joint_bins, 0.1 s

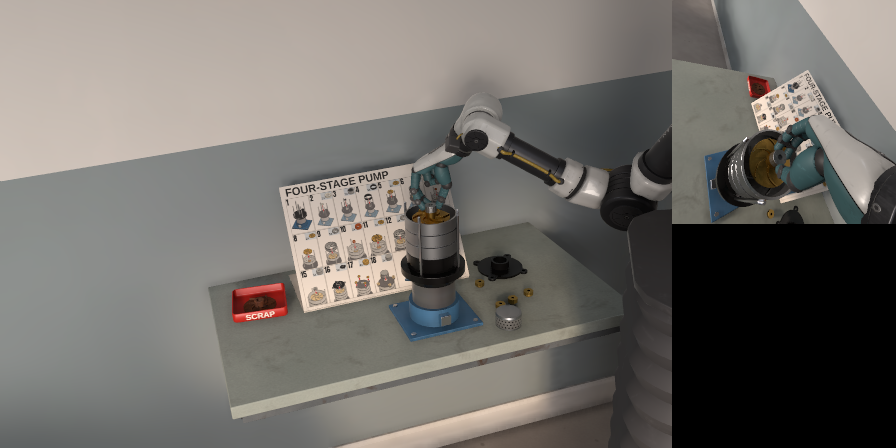R joints 17 25 105 15 -86 18, 507 -377 279, 0 0 -100, 97 -24 0, 12, tips 10 33 123, 26 62 125, 6 59 124, -10 41 58, -21 40 52. Torso joints 446. Base. Camera 247 947 880, 31 -85 -43, -95 -30 -9

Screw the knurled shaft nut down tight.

134 115 118 95 120 154 0 128 124 130 128 130 129 128 129 129 128 128 128 128 129 127 128 128 128 128
